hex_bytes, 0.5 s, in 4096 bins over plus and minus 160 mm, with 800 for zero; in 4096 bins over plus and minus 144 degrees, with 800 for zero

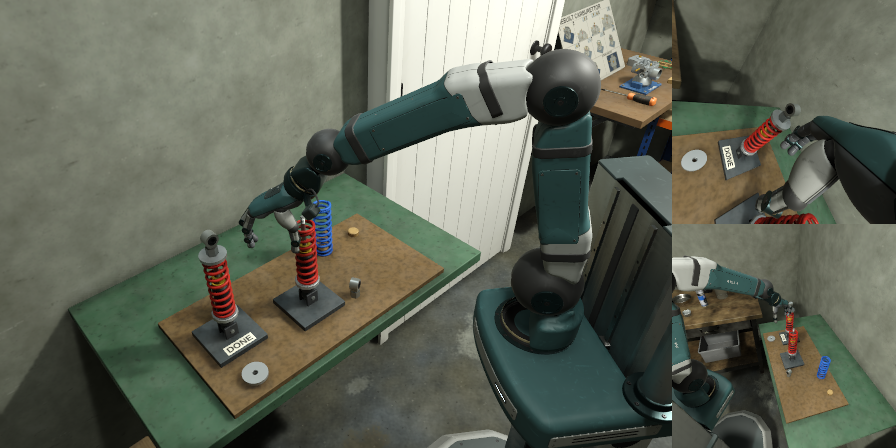R -135 650 799, 0 100 2, -96 0 27, 71, tips 15 4 125, 21 90 126, 4 90 125. Base. Camera 928, -1 60 80, 100 2 0

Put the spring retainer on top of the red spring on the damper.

CA28F3C247FC809777412800800800800800800800800800800800800
